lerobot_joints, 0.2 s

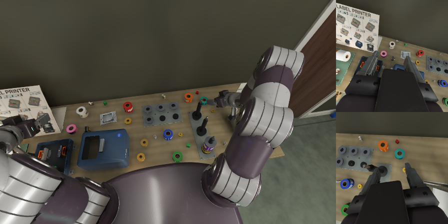R joints 35 42 25 100 -67 -34 19, 494 -352 187, 62 19 -76, 28 -96 -1, 69. L joints 57 14 10 133 -70 -41 27, 385 431 377, 79 8 -61, 9 -100 0, 72. Torso joints 893. Base. Camera 10 -11 905, 53 -9 -85, -16 -99 0
{"right_j1.pos": 35.1, "right_j2.pos": 42.3, "right_j3.pos": 24.7, "right_j4.pos": 100.3, "right_j5.pos": -66.9, "right_j6.pos": -34.1, "right_j7.pos": 19.2, "right_grip.pos": 74, "left_j1.pos": 56.6, "left_j2.pos": 13.9, "left_j3.pos": 10.2, "left_j4.pos": 133.5, "left_j5.pos": -69.7, "left_j6.pos": -40.9, "left_j7.pos": 26.5, "left_grip.pos": 77, "t1.pos": 893.3, "forward.pos": 0.0, "left.pos": 0.0, "turn_left.pos": 0.0}

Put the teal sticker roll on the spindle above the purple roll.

{"right_j1.pos": 29.9, "right_j2.pos": 48.9, "right_j3.pos": 26.6, "right_j4.pos": 91.0, "right_j5.pos": -51.8, "right_j6.pos": -31.2, "right_j7.pos": 16.4, "right_grip.pos": 74, "left_j1.pos": 56.6, "left_j2.pos": 14.0, "left_j3.pos": 10.2, "left_j4.pos": 133.4, "left_j5.pos": -69.7, "left_j6.pos": -41.0, "left_j7.pos": 26.5, "left_grip.pos": 77, "t1.pos": 893.3, "forward.pos": 0.0, "left.pos": 0.0, "turn_left.pos": 0.0}
